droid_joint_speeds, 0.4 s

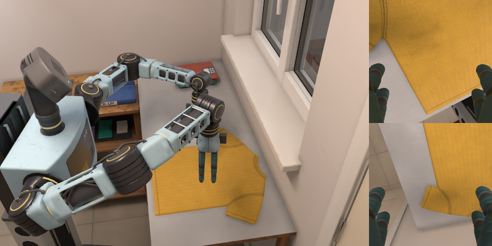R joints 118 -4 -111 60 -54 87 148, 498 56 254, 0 0 -100, 0 100 0, 112, tips 19 -66 131, 19 66 131, -19 66 131, -19 -66 131. L joints 69 75 -70 98 -79 88 -75, 441 348 114, -7 -28 -96, -10 -95 28, 112, tips 19 66 131, 19 -66 131, -19 -66 131, -19 66 131. Torso joints 649. Base. Camera 519 -769 1119, -8 76 -65, 100 8 -3

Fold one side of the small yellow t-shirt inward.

[0.00, 0.00, -0.01, 0.00, 0.00, -0.01, 0.00, 0.00, 0.000, 0.000, 0.000, 0.000, 0.000, 0.000, 0.000, 0.000, 0.000, 0.000, 0.000, 0.000, 0.88, -0.34, -0.85, 0.27, -0.13, -0.03, 0.78, 0.00, 0.000, 0.000, 0.000, 0.000, 0.000, 0.000, 0.000, 0.000, 0.000, 0.000, 0.000, 0.000, 0.003, 0.000, 0.000, 0.000]
